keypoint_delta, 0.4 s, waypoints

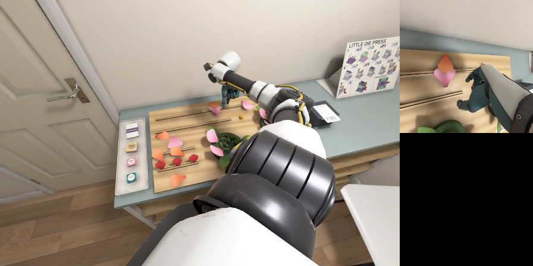R 130 588 631, -9 90 -42, 42 42 80, 35, tips 15 13 125, 15 81 126, 6 44 74, -10 40 66, -21 39 60. Base. Head -53 53. Camera 691, 0 80 60, 100 0 0

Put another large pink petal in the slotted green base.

R576494509481535585513505557t500500500m500499500r500500500l500500500 B500500500
